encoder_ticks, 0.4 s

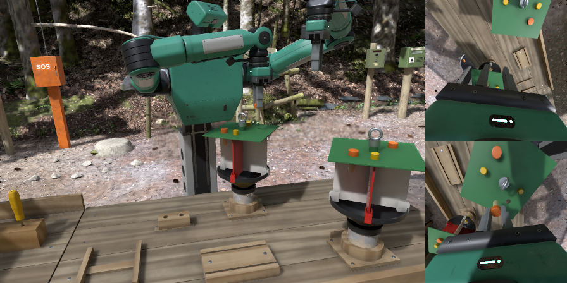R joints 105 9 -84 99 -75 96 10, 469 76 1195, 1 -1 -100, -99 14 -1, 22. L joints 118 33 -92 82 111 -106 -87, 619 190 1317, 0 0 -100, 67 -74 0, 30. Torso joints 701. Base. Camera 1353 -361 1368, -91 28 -29, 30 95 -4
3239,2150,1093,3178,1196,3140,2161,22,3385,2428,1001,2983,3313,846,1063,30,701,0,0,2048

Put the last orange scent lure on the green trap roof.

3227,2111,1086,3206,1189,3113,2224,1,3385,2427,1001,2982,3313,847,1063,30,701,0,0,2048
